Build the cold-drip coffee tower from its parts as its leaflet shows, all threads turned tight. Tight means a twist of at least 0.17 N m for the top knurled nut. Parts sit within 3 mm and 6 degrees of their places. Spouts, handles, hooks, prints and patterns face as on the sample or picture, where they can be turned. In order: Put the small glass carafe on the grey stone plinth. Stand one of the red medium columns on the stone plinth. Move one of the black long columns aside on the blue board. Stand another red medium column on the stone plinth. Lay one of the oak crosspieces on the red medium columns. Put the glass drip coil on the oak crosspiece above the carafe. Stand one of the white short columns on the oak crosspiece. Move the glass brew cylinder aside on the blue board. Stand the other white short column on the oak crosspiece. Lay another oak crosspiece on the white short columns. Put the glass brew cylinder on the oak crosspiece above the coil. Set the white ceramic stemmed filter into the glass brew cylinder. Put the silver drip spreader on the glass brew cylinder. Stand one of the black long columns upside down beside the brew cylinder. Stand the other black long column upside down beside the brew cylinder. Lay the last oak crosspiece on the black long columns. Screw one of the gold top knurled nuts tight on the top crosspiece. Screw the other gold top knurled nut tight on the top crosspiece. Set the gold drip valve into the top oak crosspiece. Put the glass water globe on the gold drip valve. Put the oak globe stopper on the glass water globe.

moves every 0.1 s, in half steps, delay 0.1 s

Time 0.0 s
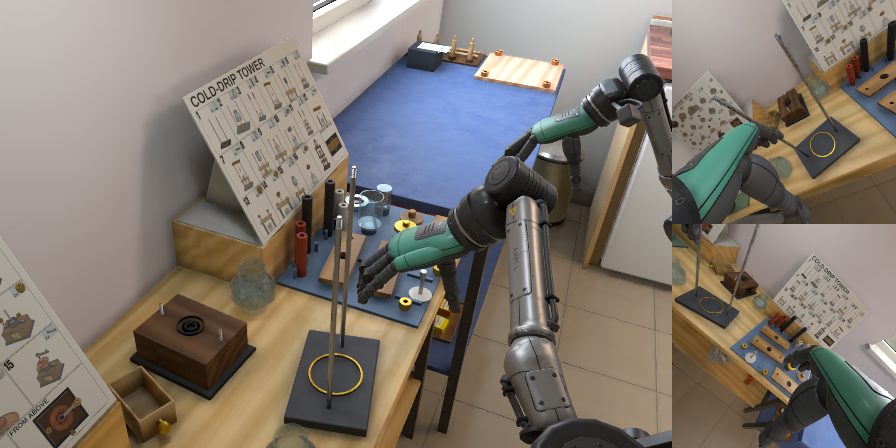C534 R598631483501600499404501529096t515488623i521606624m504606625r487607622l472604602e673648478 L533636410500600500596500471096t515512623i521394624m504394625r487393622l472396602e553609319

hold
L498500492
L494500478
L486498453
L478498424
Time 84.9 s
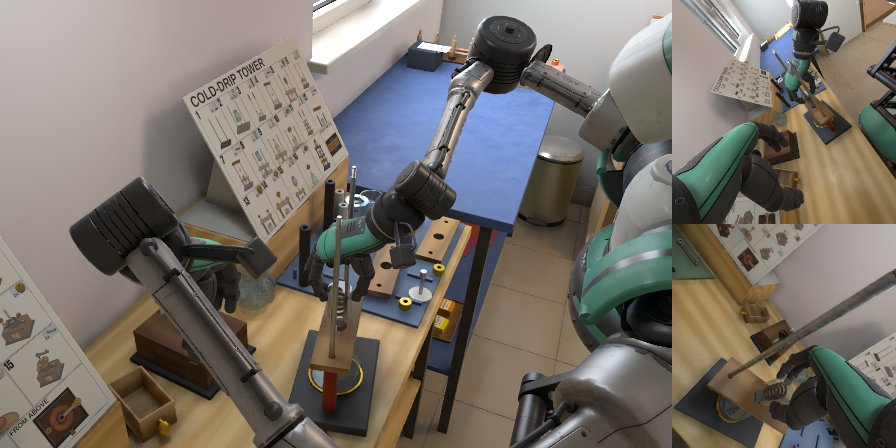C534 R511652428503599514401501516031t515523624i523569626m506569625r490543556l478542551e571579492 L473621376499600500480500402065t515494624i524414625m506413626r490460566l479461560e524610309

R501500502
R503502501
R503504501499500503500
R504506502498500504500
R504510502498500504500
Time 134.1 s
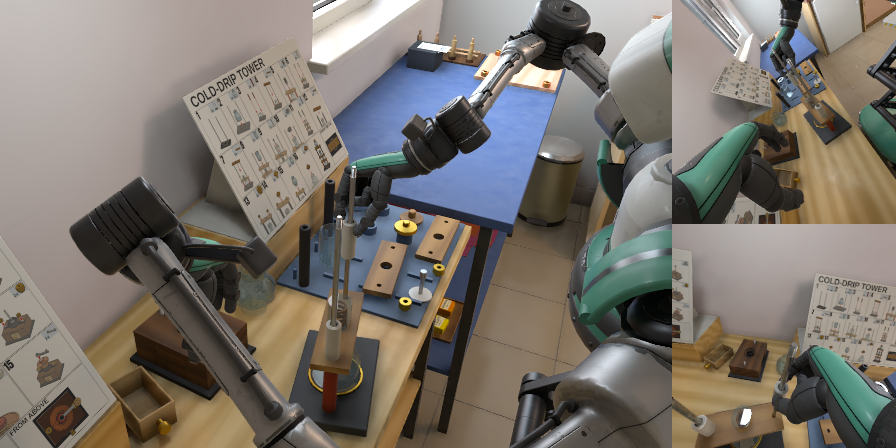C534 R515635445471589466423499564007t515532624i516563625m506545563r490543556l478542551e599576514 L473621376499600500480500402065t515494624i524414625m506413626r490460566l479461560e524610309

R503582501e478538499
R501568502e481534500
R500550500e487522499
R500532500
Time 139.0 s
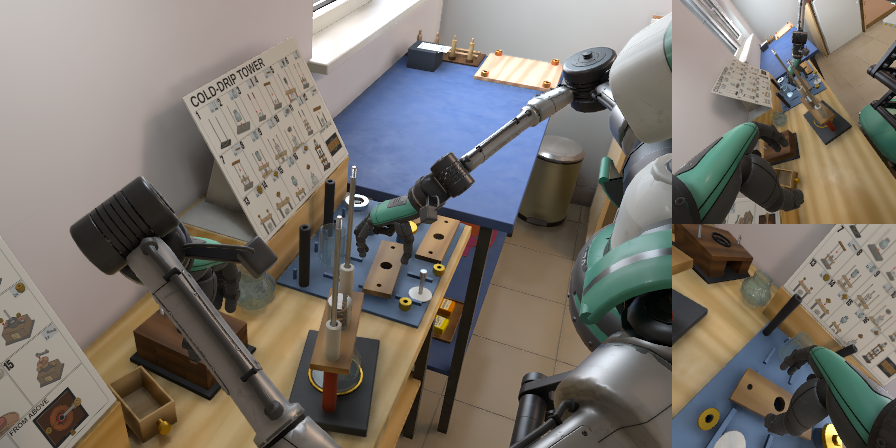C534 R535683495502600503405501532068t515506624i524588626m506588625r490540566l479540560e626599524 L473621376499600500480500402065t515494624i524414625m506413626r490460566l479461560e524610309

R506530520t500499500
R503518508502498499500e503510501
Re502514499
hold
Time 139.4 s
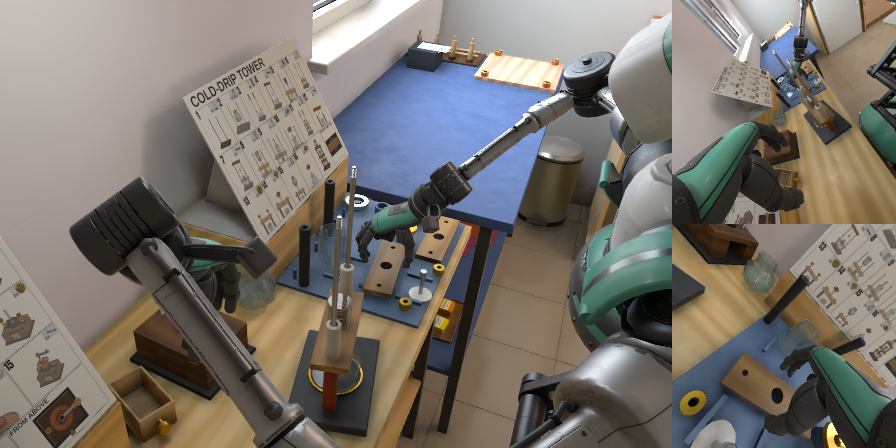C534 R537689500504600506404502528068t515505624i524588626m506588625r490541566l479539560e627601524 L473621376499600500480500402065t515494624i524414625m506413626r490460566l479461560e524610309

hold
hold
R499502498
R499506498
R500514500
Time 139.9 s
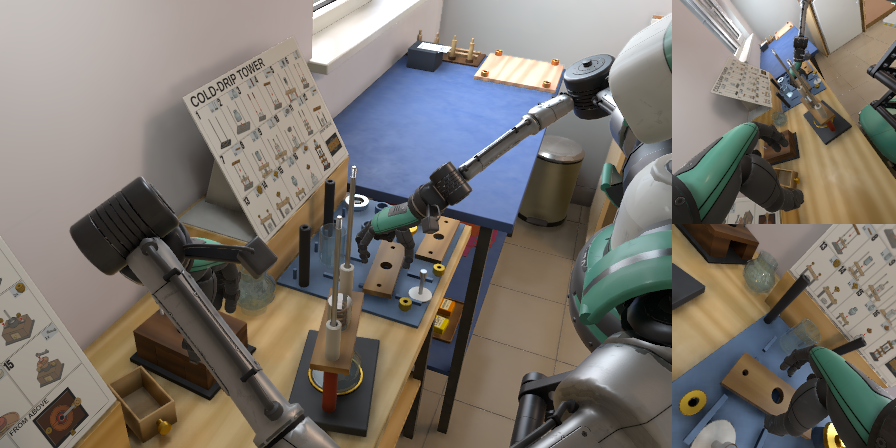C534 R536689499504600506404502528068t515505624i524588626m506588625r490541566l479539560e627602524 L473621376499600500480500402065t515494624i524414625m506413626r490460566l479461560e524610309

R502518499
R501520497
R499520498
R500514500
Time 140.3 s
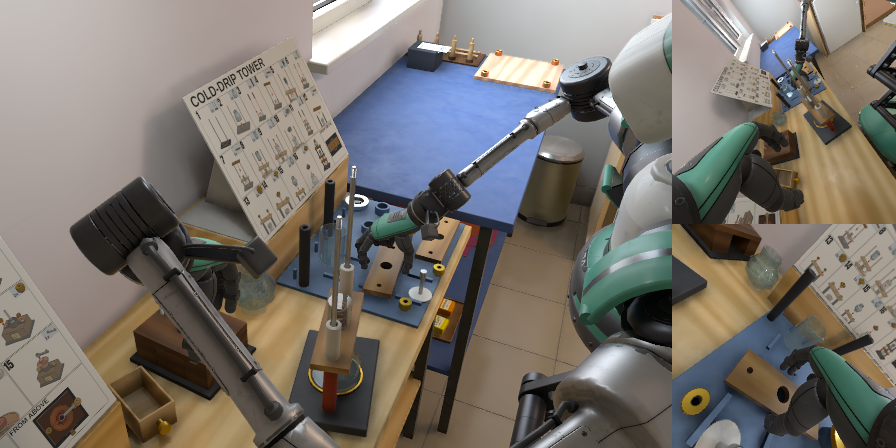C534 R536693499504600506404502528068t515505624i524588626m506588625r490541566l479539560e626603524 L473621376499600500480500402065t515494624i524414625m506413626r490460566l479461560e524610309

hold
hold
R500500500
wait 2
R500500500t500503500i500498500m500497500
Rt500505500i500496500m500495500
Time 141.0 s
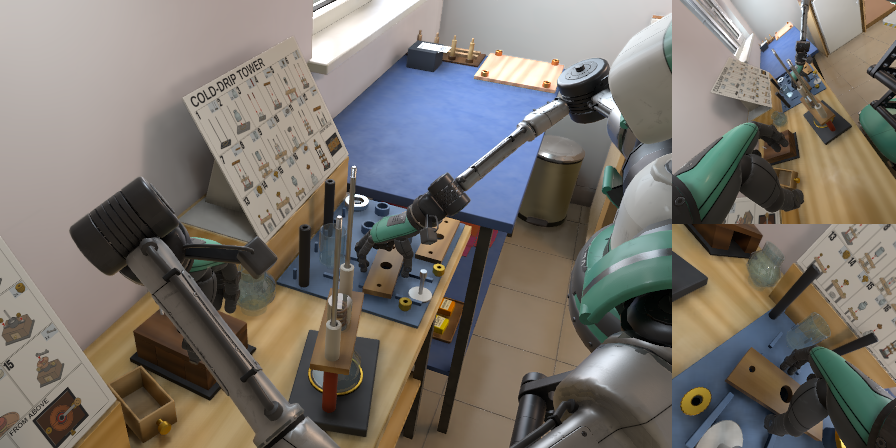C534 R536694499504600506404502528068t515505624i524588626m506588625r490541566l479539560e625604524 L473621376499600500480500402065t515494624i524414625m506413626r490460566l479461560e524610309

R500502500t500505500i500496500m500495500
Rt500505500i500496500m500495500
Rt500505500i500496500m500495500
R500500500i500496500m500495500
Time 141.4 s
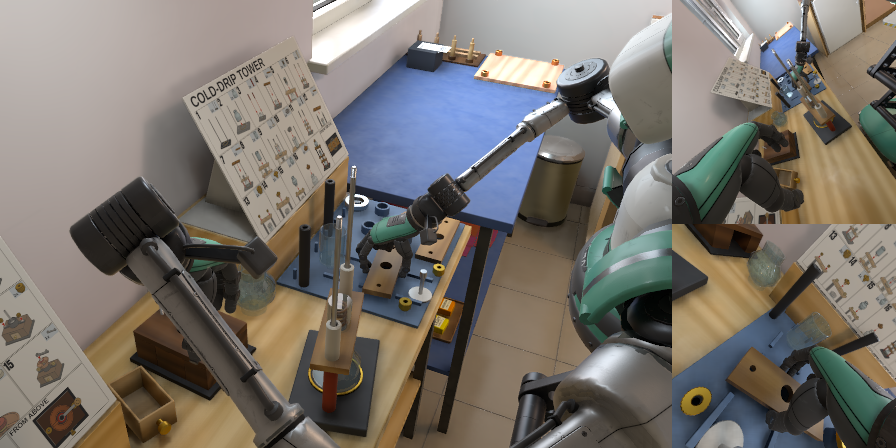C534 R536695499504600506404502528057t515511624i524583626m506582625r490541566l479539560e625604524 L473621376499600500480500402065t515494624i524414625m506413626r490460566l479461560e524610309

Rt500499500i500495500m501500500
Rt500501500i500500499m500499500
Rt500511499i500497499m500496499r500500499l500501499
Rt501521497i499493499m499491498r500500497l501500497
Rt502525496i499489499m500488497l501501497
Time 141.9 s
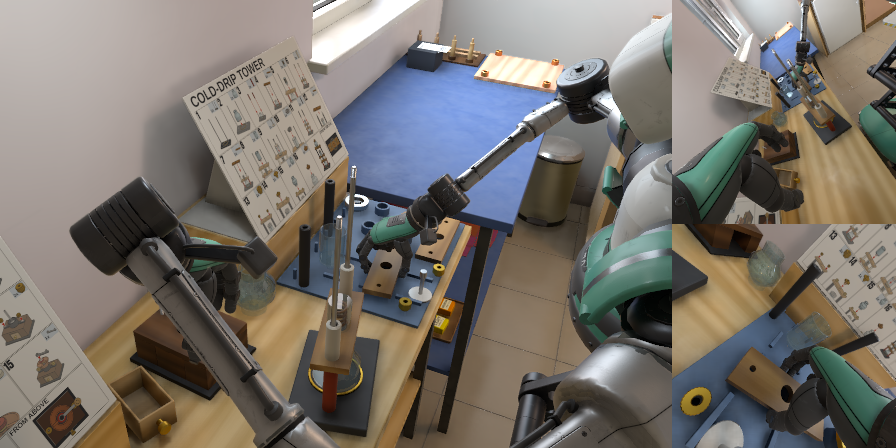C534 R536695499504600506404502528054t515512624i524581625m506581625r490541566l478539559e625604524 L473621376499600500480500402065t515494624i524414625m506413626r490460566l479461560e524610309

R500494500t501523496r500500497
R500488500t501524496i499487499m500486497r500500497l501500498
R499472498r500500497l500500498
R499456494i499488499m499487497r500500497l500500498
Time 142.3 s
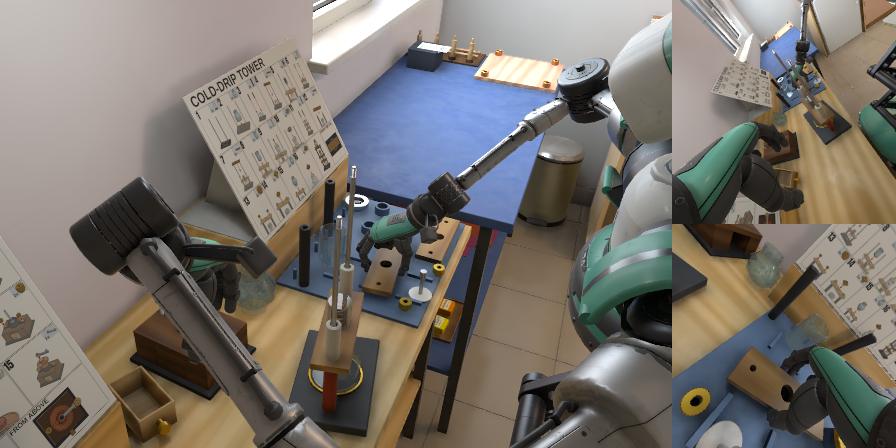C534 R536693499504600506404502528052t515513624i524580625m507580625r490540562l479539556e625604524 L473621376499600500480500402065t515494624i524414625m506413626r490460566l479461560e524610309

R493434485
R490418476r500501497l500501498
R488404470e500470500
R485396465e493468500
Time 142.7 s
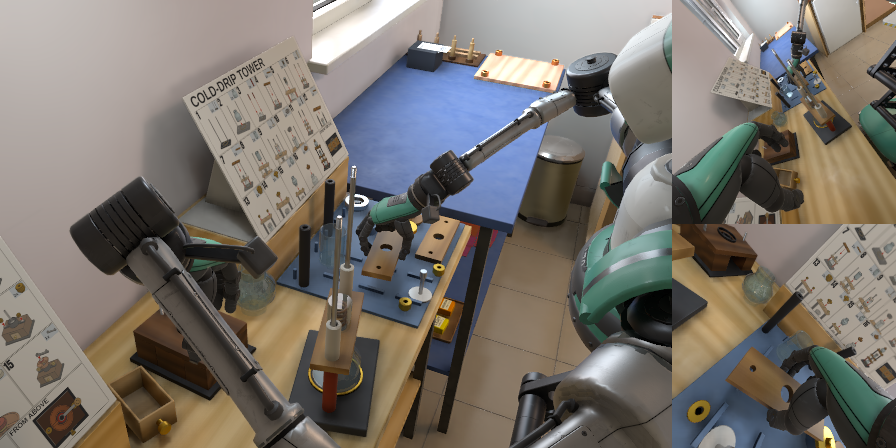C534 R535679496503600506404501528052t515513624i524580625m506580625r490541558l479540553e628601524 L473621376499600500480500402065t515494624i524414625m506413626r490460566l479461560e524610309

R483390461r499501498l500501498e488466500
R483392461e483468499
R483390461e477462498
R482390460
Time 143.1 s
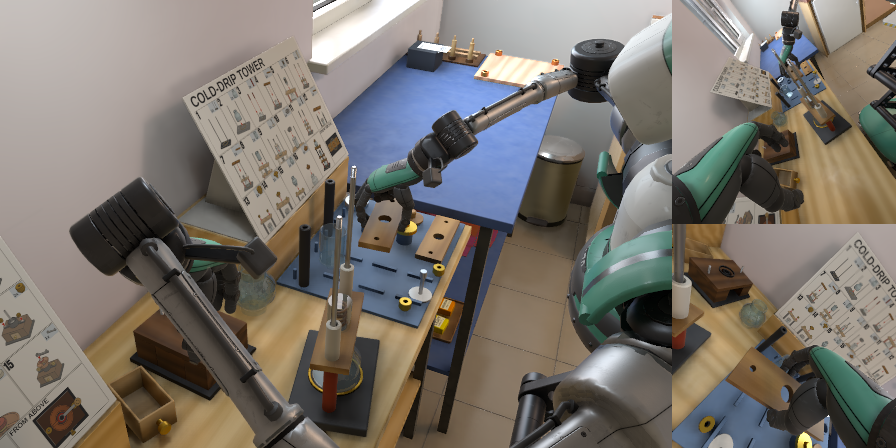C534 R532657488503600506404502528052t515513624i524580625m506580625r490542556l478541551e626595524 L473621376499600500480500402065t515494624i524414625m506413626r490460566l479461560e523610309

R484390460
R483390461
R483390461
R483390461e467448485
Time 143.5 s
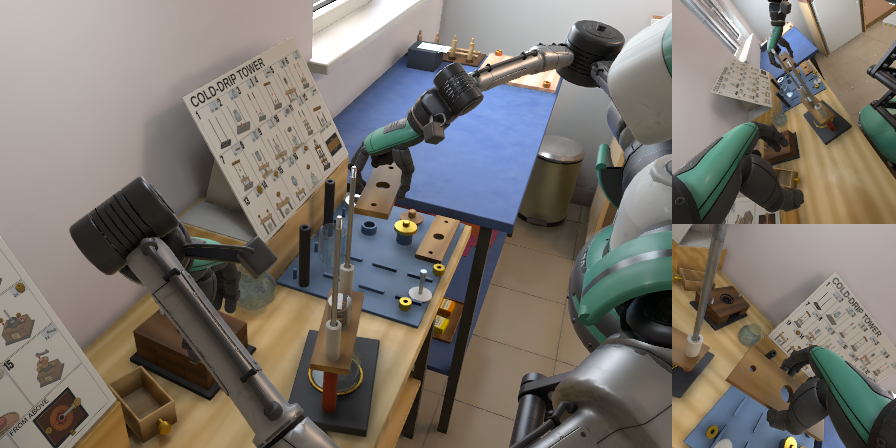C534 R528634480504600507404502528052t515513624i524580625m506580625r490542556l478542551e620586522 L473621376499600500480500402065t515494624i524414625m506413626r490460566l479461560e523611309

R484390460500498500500e466444479
R483392458e464446476
R482402452500498500500e460452473
R478412446500496500500e455454469
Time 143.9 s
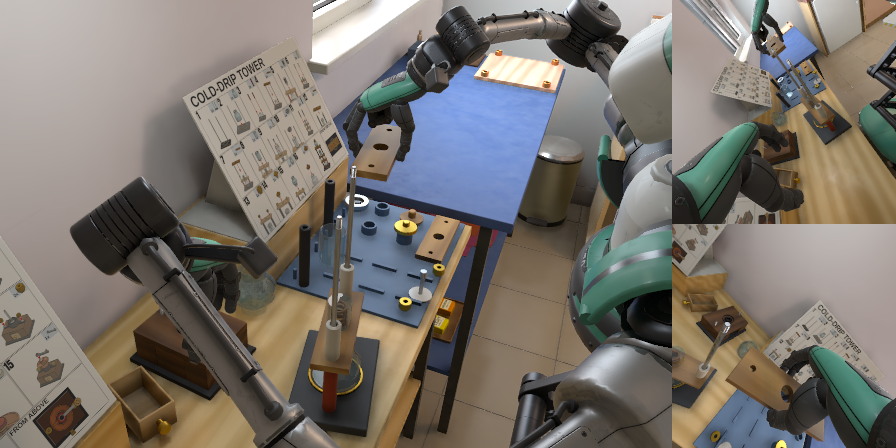C534 R525612472504600507404502527052t515513624i524580625m506580625r490542556l478542551e613576518 L473621376499600500480500402065t515494624i524414625m506413626r490460566l479461560e524610309

R474434429500490500500e449456464
R472456414498486501500e444462460
R470476399499488503500e435468453
R468488393499490503500e430470445
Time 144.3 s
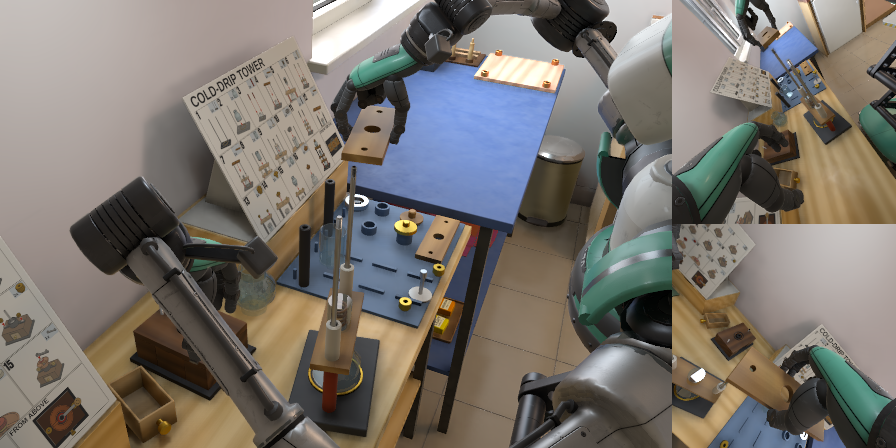C534 R519600456503600507402502520052t515513624i524580625m506580625r490542556l478542551e602567511 L473621376499600500480500402065t515494624i524414625m506413626r490460566l479461560e523611309

R469498390500492500500e431472439
R471500393e434474433
R476504409e445482438
R481510429e459488450
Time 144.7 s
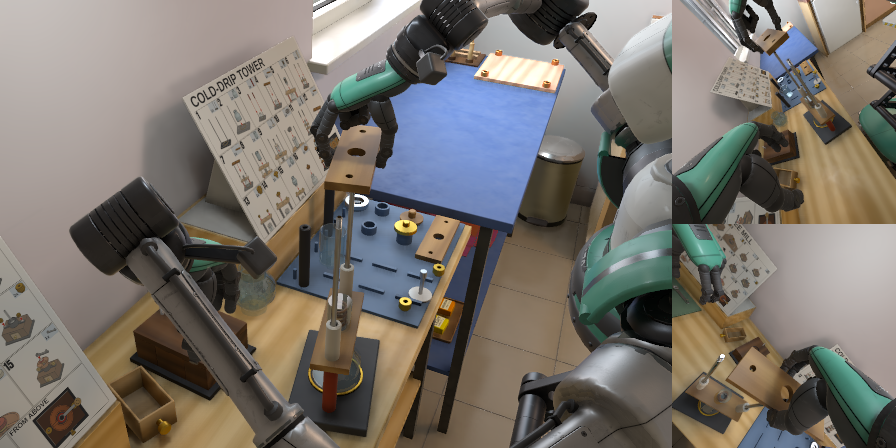C534 R513599434503600508401502516052t515513624i524580625m506580625r490542556l478542551e588561498 L473621376499600500480500402065t515494624i524414625m506413626r490460566l479461560e524610309

R490514457
R495512477
R499508494
hold
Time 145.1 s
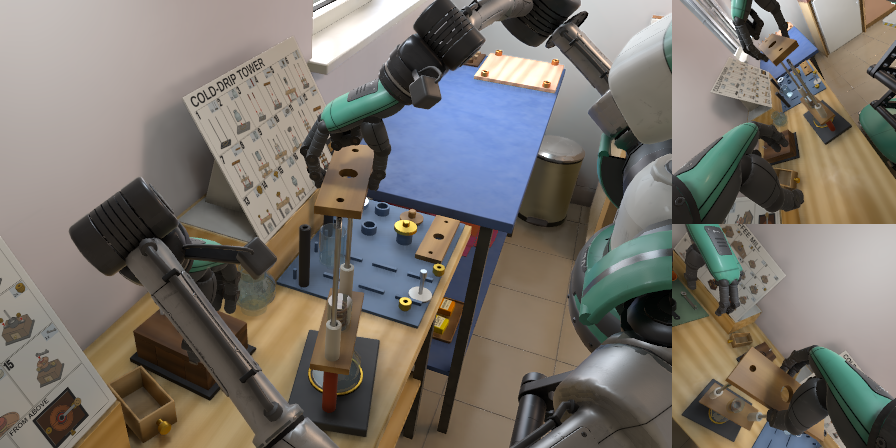C534 R511602426502600508401501516052t515513624i524580625m506580625r490542556l478542551e581559490 L473621376499600500480500402065t515494624i524414625m506413626r490460566l479461560e524610309

hold
R500500500
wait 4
R503502501
R503504501
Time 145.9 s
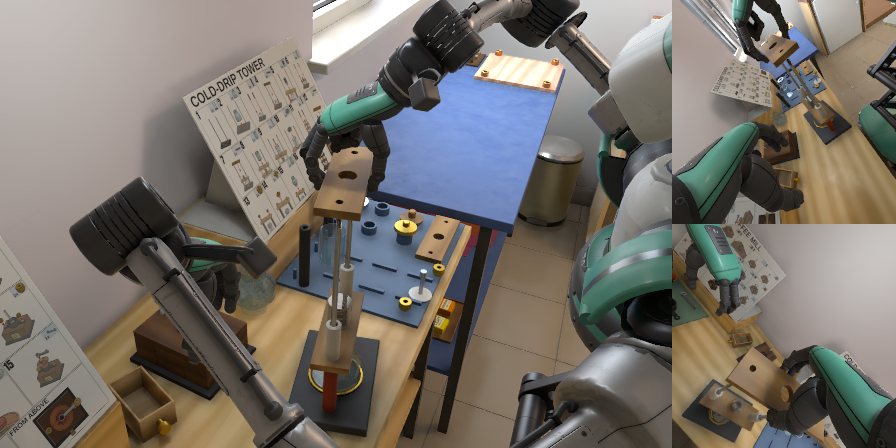C534 R511603426502600508401501516052t515513624i524580625m506580625r490542556l478542551e581559490 L473621376499600500480500402065t515494624i524414625m506413626r490460566l479461560e524610309

R501508502
R501510502
R500512500497500499500
R500510500
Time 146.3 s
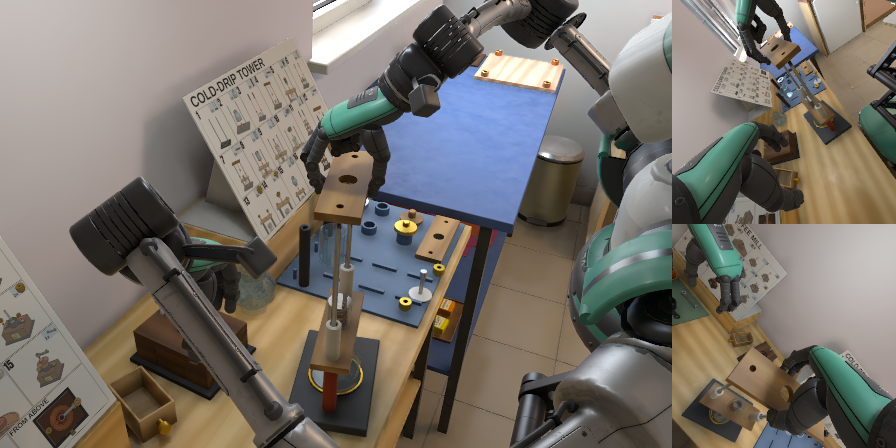C534 R511605426502600508401501516052t515513624i524580625m506580625r490542556l478542551e581560491 L473621376499600500480500402065t515494624i524414625m506413626r490460566l479461560e524610309

R500510500
R500510500
R502508499
hold
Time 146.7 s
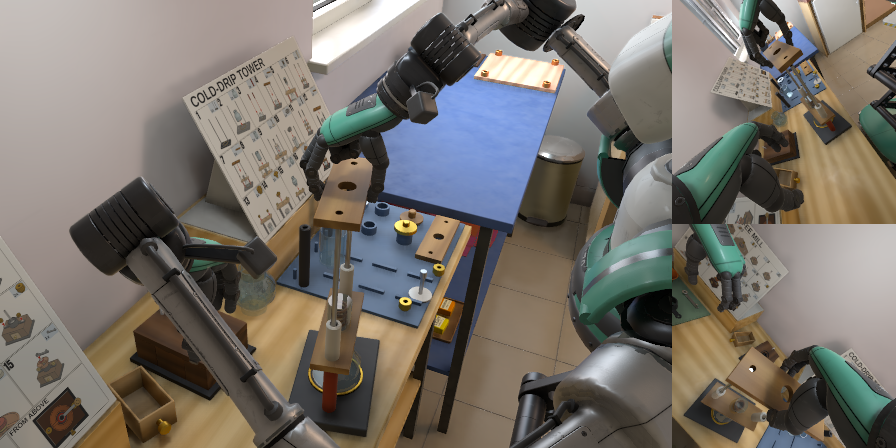C534 R511607426503600506401501516052t515513624i524580625m506580625r490542556l478542551e581561492 L473621376499600500480500402065t515494624i524414625m506413626r490460566l479461560e524610309

hold
R501500502
R500506500
R500514500
R500528500
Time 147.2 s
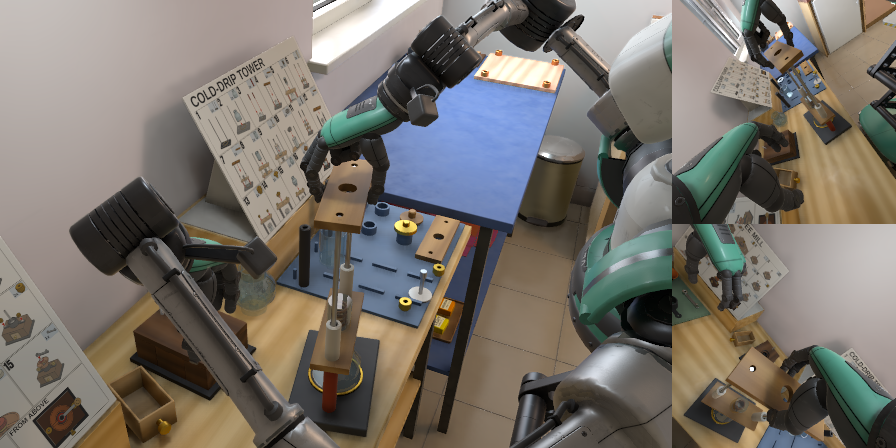C534 R511608426502600506401501516052t515513624i524580625m506580625r490542556l478542551e580562492 L473621376499600500480500402065t515494624i524414625m506413626r490460566l479461560e524610309

R501542502
R501552502
R500558500e492514503
R500558500
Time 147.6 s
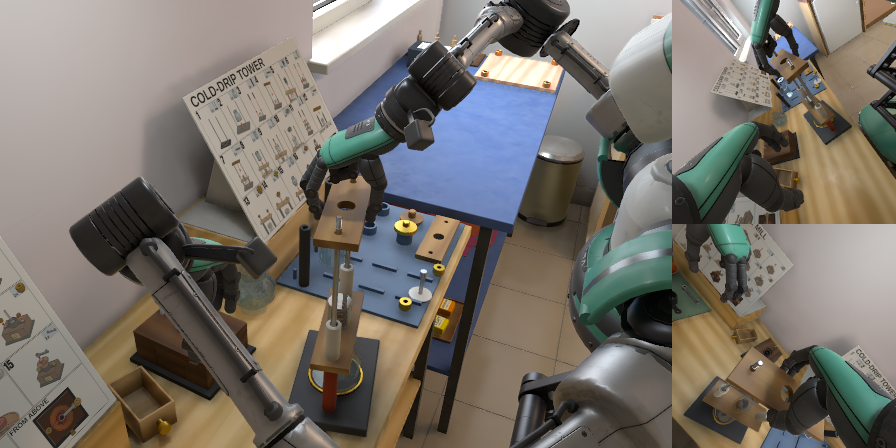C534 R511616426503600506401502516052t515513624i524580625m506580625r490542556l478542551e579565493 L473621376499600500480500402065t515494624i524414625m506413626r490460566l479461560e524610309

R502560499
R500560500
R500558500
R501558502e490518499
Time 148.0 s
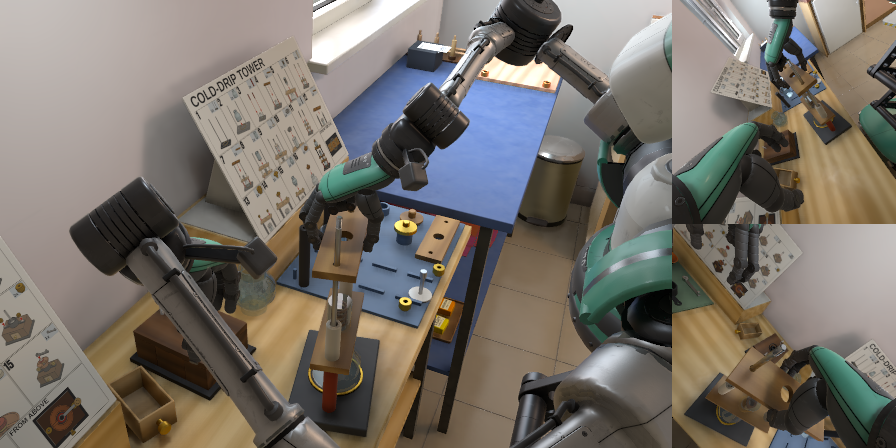C534 R511628426502600506401501516052t515513624i524580625m506580625r490542556l478542551e577569493 L473621376499600500480500402065t515494624i524414625m506413626r490460566l479461560e524610309

R503558501e489518497
R502558499e488518496
R502556499e486524497
R500548500e489520497
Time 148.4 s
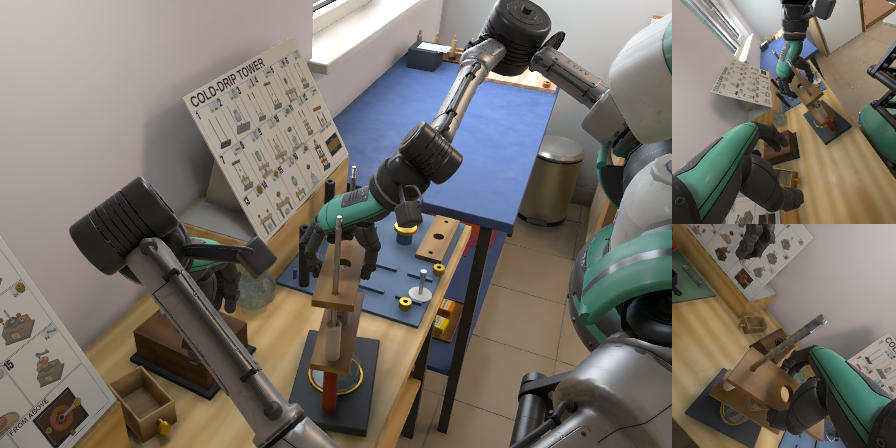C534 R511641426502600506401501516052t515513624i524580625m506580625r490542556l478542551e575573493 L473621376499600500480500402065t515494624i524414625m506413626r490460566l479461560e524610309

R500536500
R500526500
R500516500
hold
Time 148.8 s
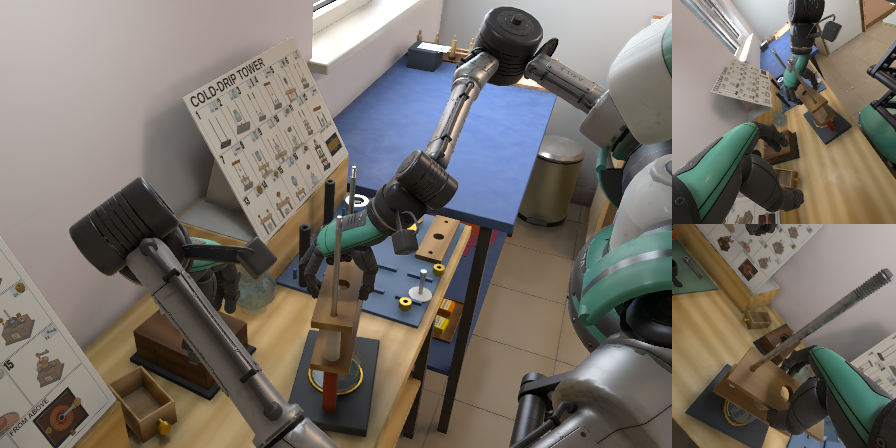C534 R511649426502600506401501516052t515513624i524580625m506580625r490542556l478542551e573576493 L473621376499600500480500402065t515494624i524414625m506413626r490460566l479461560e523611309

R501502502
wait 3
Rt501513499i499494500m500494499
Rt501500500i500499500m500499500
R500498500t500499500i500501500m500501500
R500496500t500499500i500502500m500502500
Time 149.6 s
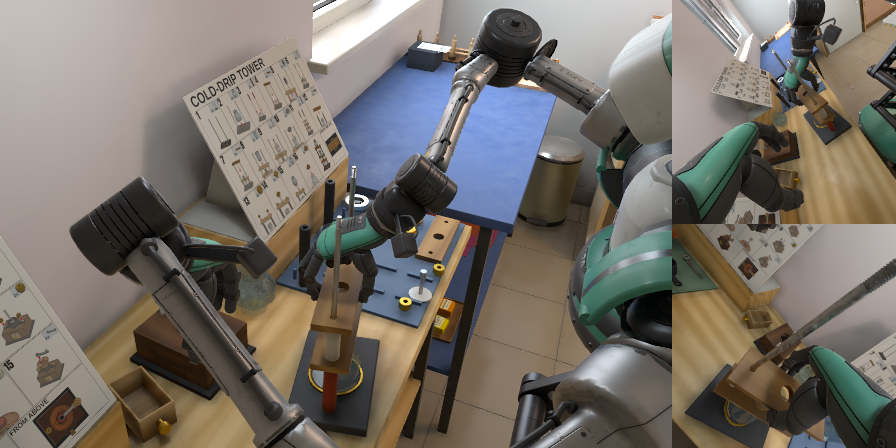C534 R511650427502600506401501516054t515512624i523581626m506580625r490542556l478542551e572577493 L473621376499600500480500402065t515494624i524414625m506413626r490460566l479461560e523610309

R500492500t500499500i500502500m500502500
R502488499t500498500i500503500m500503500
R508480497t500494500i500507500m500507500r500499504l500499501
R515472498i500505500m500506500l501498505
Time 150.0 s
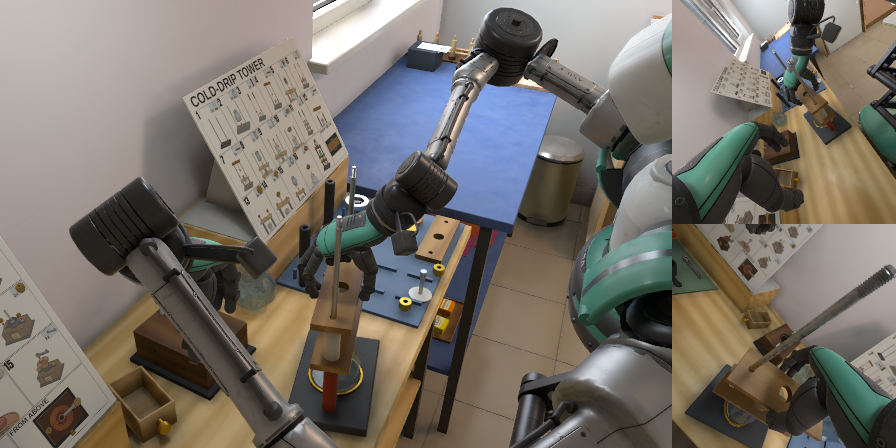C534 R511649426502600506401501516059t515510624i523583625m506583625r490542556l478542551e573576493 L473621376499600500480500402065t515494624i524414625m506413626r490460566l479461560e523610309

R535470495t500497500i500503500r500497504l500499504
R554474492r500499505
R560480491l500500502e517480508
R554488492r500501503e514480503
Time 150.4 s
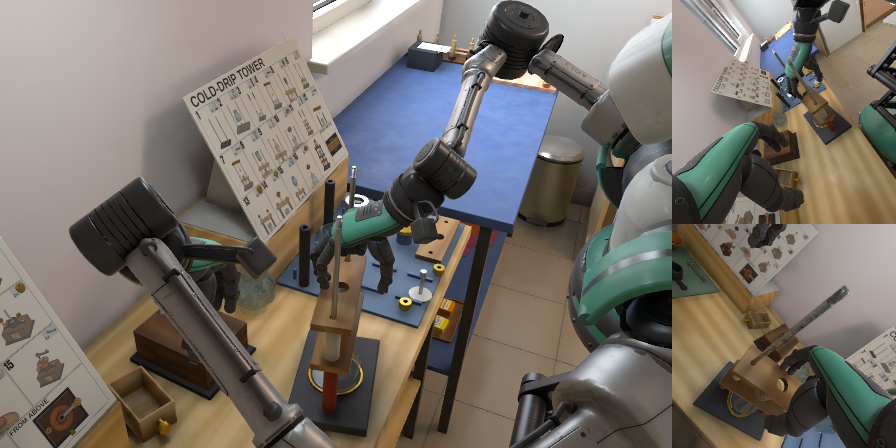C534 R517643425502600506401501516069t515505624i524588626m506589625r490539562l478540555e575574495 L473621376499600500480500402065t515494624i524414625m506413626r490460566l479461560e523610309

R536494494r500500502e508488502
R518498496r500500502l500500502
R506500499
hold
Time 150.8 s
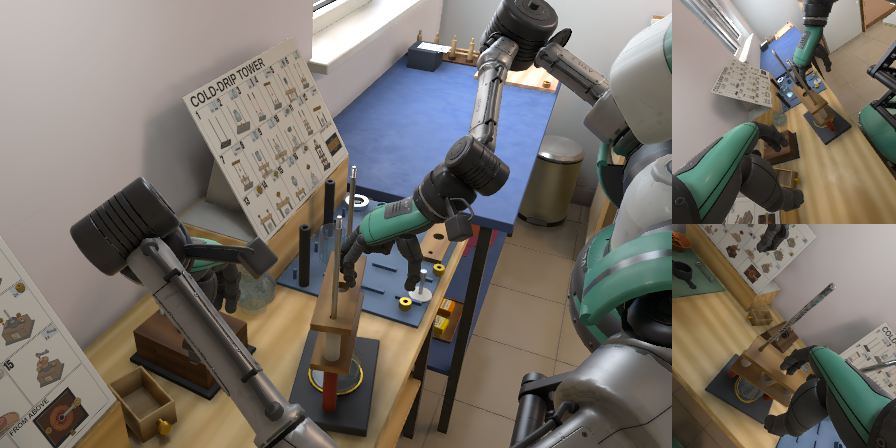C534 R525642424502600506401501516069t515505624i524588626m506589625r490540565l478540557e577571495 L473621376499600500480500402065t515494624i524414625m506413626r490460566l479461560e524610309

Rl501500501
hold
R503498501t500499500i500502500m500501500
R509496504502502499500l500499501
R517492508503508501500t500499500m500501500
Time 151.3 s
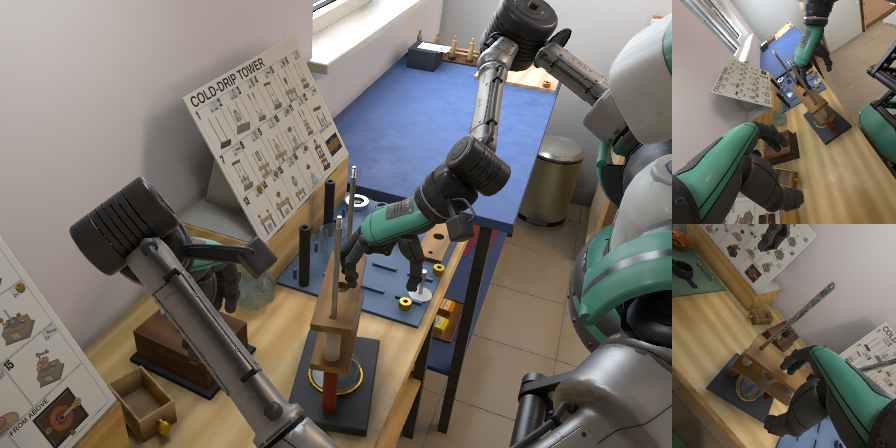C534 R526642424502600506401501516070t515504624i524589626m506589625r490540566l479540559e578571496 L473621376499600500480500402065t515494624i524414625m506413626r490460566l479461560e523610309

R528486522504514500500
R538482538506520499500
R534486559508522497500
R524494577508522497500e541492531
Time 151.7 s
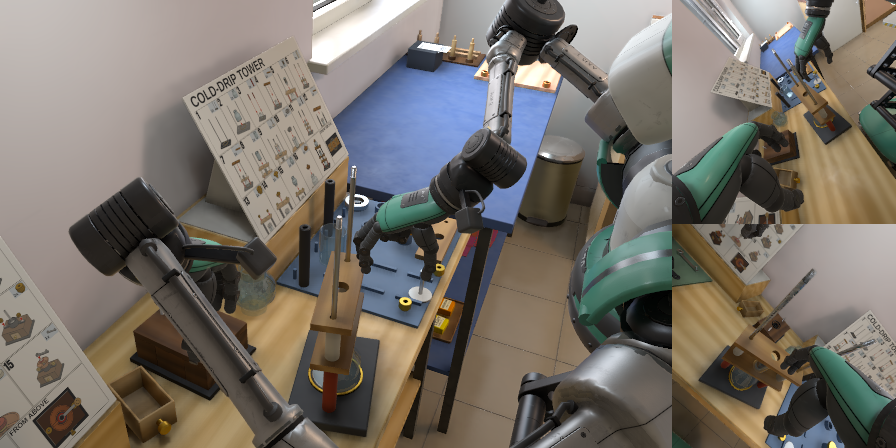C534 R532639430503599510404501527071t515504624i524590626m506590625r490540566l478539560e580569497 L473621376499600500480500402065t515494624i524414625m506413626r490460566l479461560e523610309

R505506594508518497500
R485516601506514499500
R474530601504508500500
R466536599503504501500
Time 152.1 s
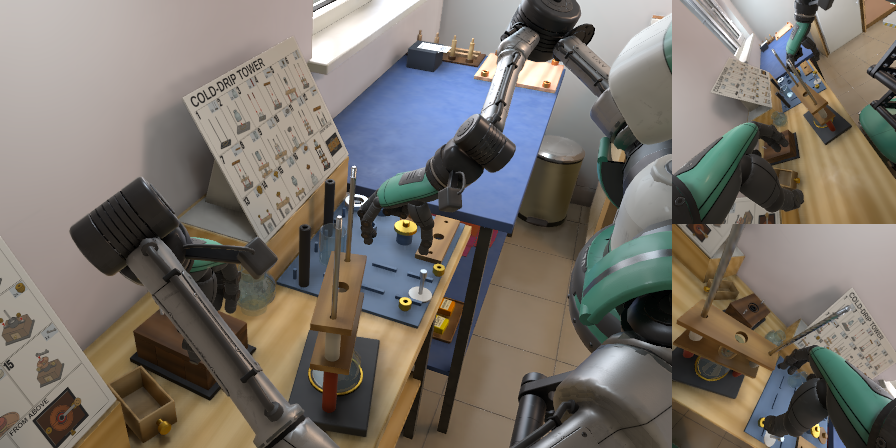C534 R532641449506599513408500539071t515504624i524590626m506590625r490540566l478539560e590570506 L473621376499600500480500402065t515494624i524414625m506413626r490460566l479461560e524610309

R463542599e545530538
R460544598
R461544595
R461544595
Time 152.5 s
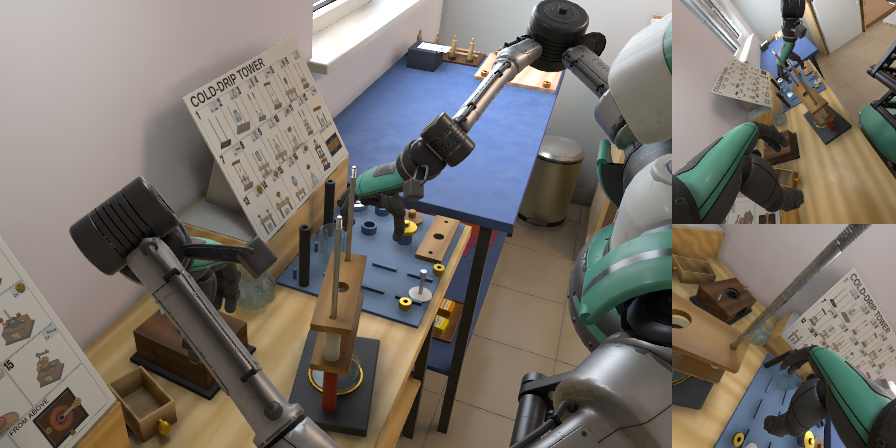C534 R524650470507599513408501539071t515504624i524590626m506590625r490540566l478539560e599577514 L473621376499600500480500402065t515494624i524414625m506413626r490460566l479461560e524610309

R459544596
R459544596e514522510
R461546595
R462544590
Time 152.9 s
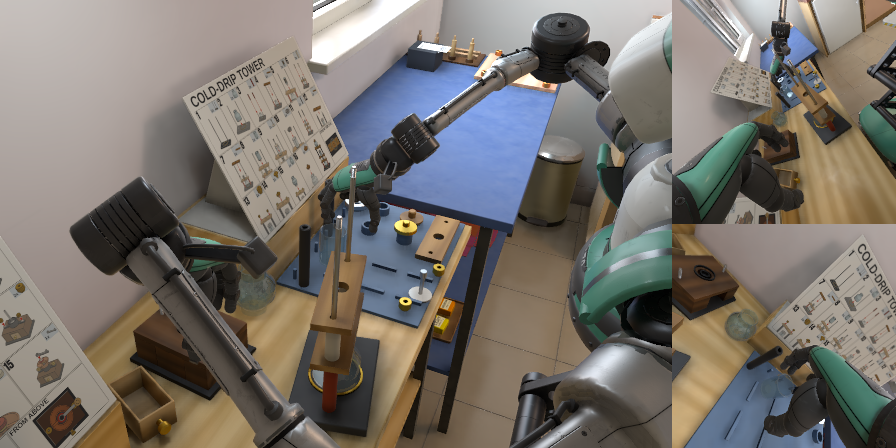C534 R516659489507599513408501539071t515504624i524590626m506590625r490540566l478539560e604583518 L473621376499600500480500402065t515494624i524414625m506413626r490460566l479461560e524610309

R470544576
R474540561
R484532538
R490522518
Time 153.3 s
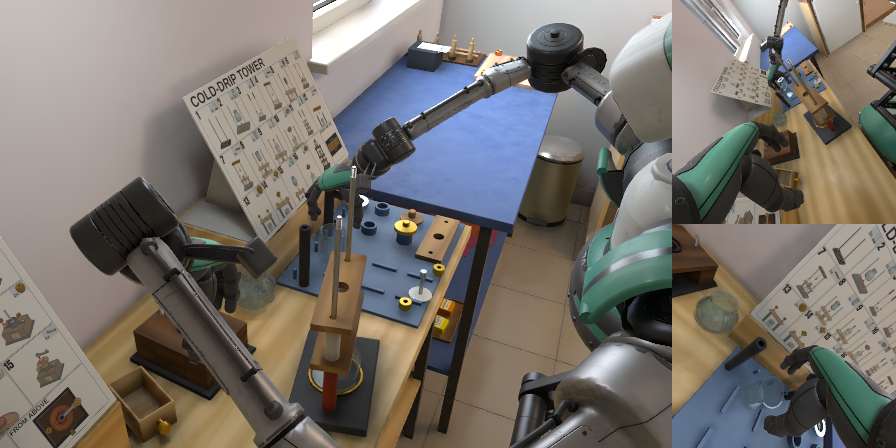C534 R510668504507599513408501539071t515504624i524590626m506590625r490540566l478539560e604588519 L473621376499600500480500402065t515494624i524414625m506413626r490460566l479461560e524610309

R496512505
R498504501
hold
hold
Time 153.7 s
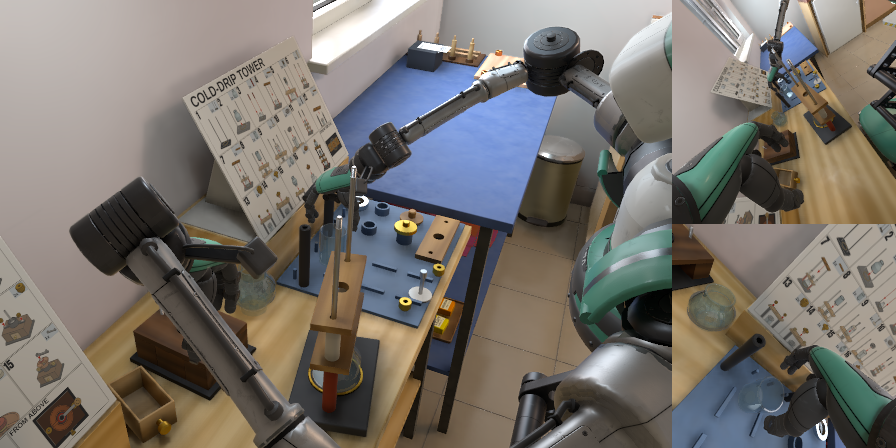C534 R509670506506599513408500539071t515504624i524590626m506590625r490540566l478539560e603590519 L473621376499600500480500402065t515494624i524414625m506413626r490460566l479461560e524610309

hold
R500502500
R500508500
R502516499
R502522499
R502526499e488504496
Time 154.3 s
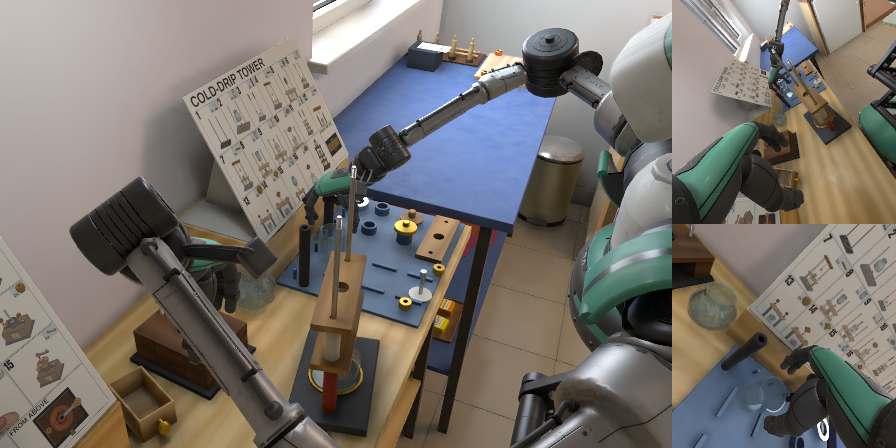C534 R509672506506599513408500539071t515504624i524590626m506590625r490540566l478539560e602590519 L473621376499600500480500402065t515494624i524414625m506413626r490460566l479461560e524610309

R500526500e488504496
R500518500e494508499
R500508500e501512502
R500502500e504508502
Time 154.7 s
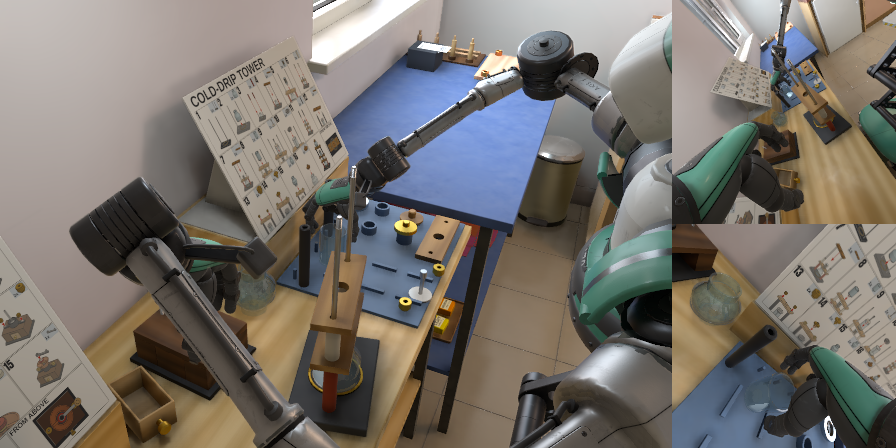C534 R509677505506599513408500539071t515504624i524590626m506590625r490540566l478539560e601592518 L473621376499600500480500402065t515494624i524414625m506413626r490460566l479461560e524610309

R501500502500502500500e504506502
hold
hold
R500500500t500503500i500498500m500497500
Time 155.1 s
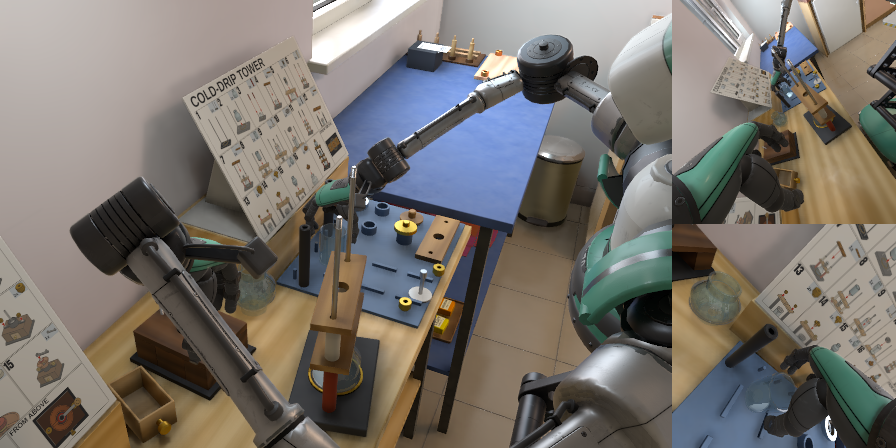C534 R509678506506599513408500540071t515504624i524590626m506590625r490540566l478539560e601593518 L473621376499600500480500402065t515494624i524414625m506413626r490460566l479461560e523611309

Rt500505500i500496500m500495500
R500502500t500505500i500496500m500495500
R500502500t500505500i500496500m500495500
Rt500504500i500496500m500495500
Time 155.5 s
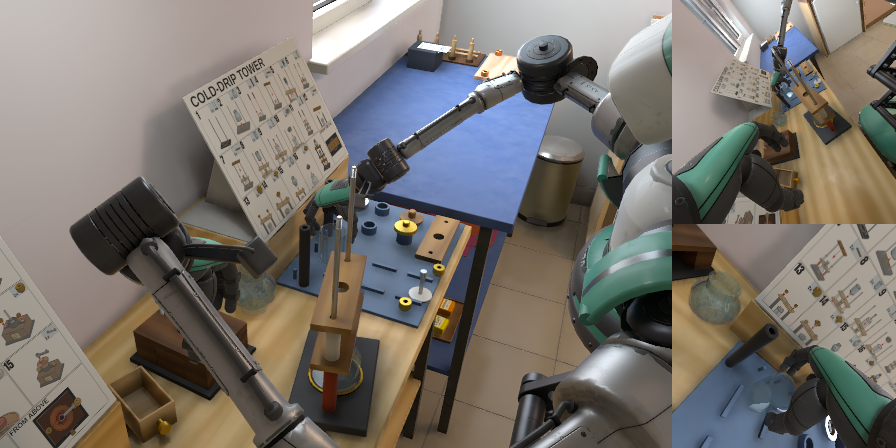C534 R509678506506599513408500540062t515509624i524586626m506585625r490540566l478539560e601593518 L473621376499600500480500402065t515494624i524414625m506413626r490460566l479461560e523610309

Rt500504500i500495500m500495500
Rt500504500i500495500m500495500
Rt500504500i500495500m500495500
Rt500499500i500495500m500495500
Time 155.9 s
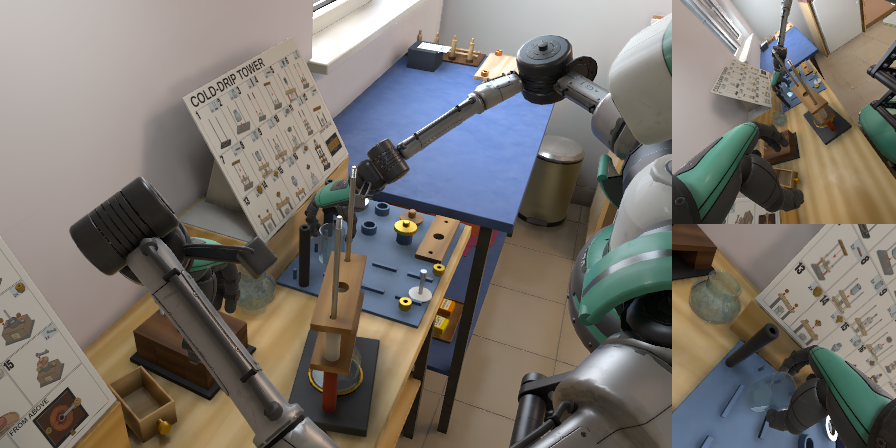C534 R509678506506599513408500540053t515512624i523580626m506579625r490540566l478539560e601594518 L473621376499600500480500402065t515494624i524414625m506413626r490460566l479461560e523610309

Ri500499500m500501500
Rt500506500i500499500m500499500l501500499
Rt501514499i500497500m500497499r500500497l501500497
Rt501517498i500494499m500493498
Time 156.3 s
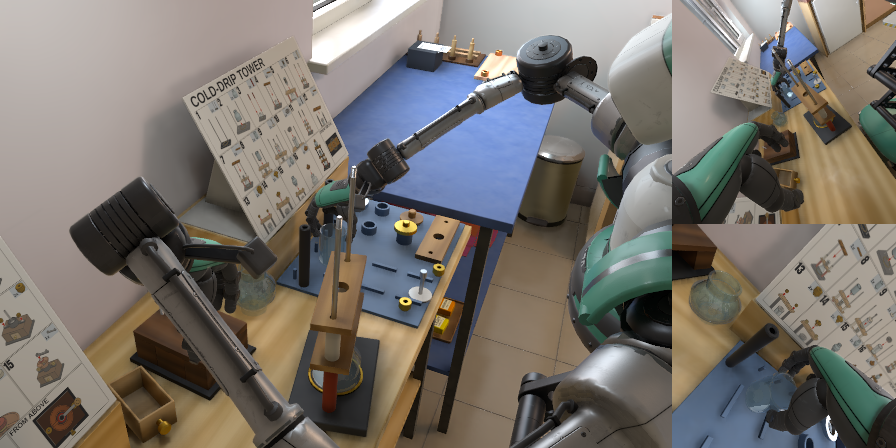C534 R509678506506599513408500540051t515512625i524579626m506578626r490540566l479539559e601594518 L473621376499600500480500402065t515494624i524414625m506413626r490460566l479461560e523610309

Rt501514498i499493499m500492498r500500497l501500497
Rt501515498i499491499m500491498r500500497l501501497
hold
Rr500500497l500500498
